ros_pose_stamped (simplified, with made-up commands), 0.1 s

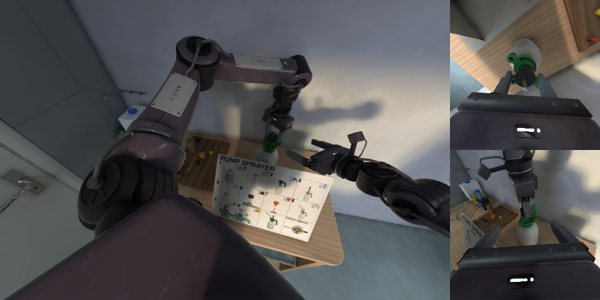R 554 145 320, 25 89 -38, 96 -27 0, 110. L 594 285 254, 4 0 -100, 8 100 0, 54. Base. Head 48 48. Camera 110 60 712, 44 50 -75, 75 -67 0
right_pose: {position: {x: 0.5541, y: 0.1452, z: 0.3197}, orientation: {x: -0.661, y: -0.502, z: -0.443, w: 0.339}}
right_gripper: {position: 0.1100}
left_pose: {position: {x: 0.5943, y: 0.2851, z: 0.2544}, orientation: {x: 0.040, y: 0.999, z: 0.001, w: 0.020}}
left_gripper: {position: 0.0542}
base: {forward: 0.0000, left: 0.0000, turn_left: 0.000}
head: {pan: 0.843, tilt: 0.839}

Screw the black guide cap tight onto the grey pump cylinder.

right_pose: {position: {x: 0.5541, y: 0.1451, z: 0.3199}, orientation: {x: -0.661, y: -0.502, z: -0.444, w: 0.339}}
left_pose: {position: {x: 0.5942, y: 0.2852, z: 0.2527}, orientation: {x: -0.199, y: 0.980, z: 0.006, w: 0.019}}
head: {pan: 0.840, tilt: 0.839}
